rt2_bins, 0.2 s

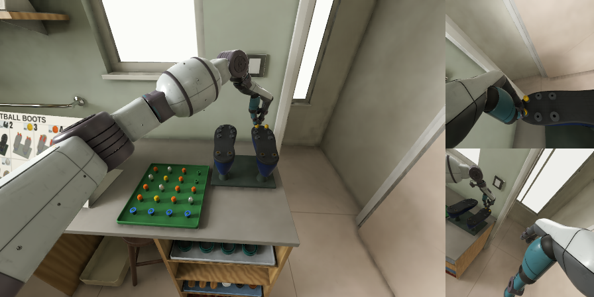R 468 -433 470, 0 0 -100, 100 0 0, 119, tips 21 -14 152, 30 130 154, 6 130 155. L 901 -107 186, 1 -1 -100, -48 88 -2, 0, tips 21 -49 153, 25 -65 155, 8 -54 90. Base. Head 3 36. Camera 242 5 514, 81 4 -59, 5 -100 0

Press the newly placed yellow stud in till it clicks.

0 128 128 128 128 128 128 0 128 128 128 128 128 128 128 128 128 128 128 123 128 128 128 255 128 128 128 128 127 128 128 128 128 128 128 128 128 128
